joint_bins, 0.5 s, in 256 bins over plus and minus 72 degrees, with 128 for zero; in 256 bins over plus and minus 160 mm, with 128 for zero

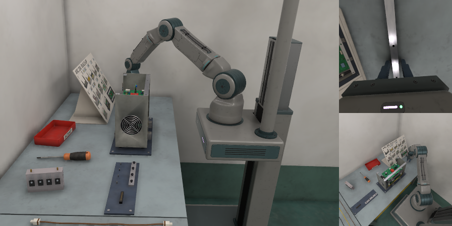R joints 40 55 -5 80 6 45 42, 500 -420 19, 0 0 -100, -100 0 0, 31. Torso joints 504. Base. Camera 388 1250 639, -6 -92 -38, -100 4 6

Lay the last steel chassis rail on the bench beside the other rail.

128 124 128 129 128 131 128 90 128 128 128 128
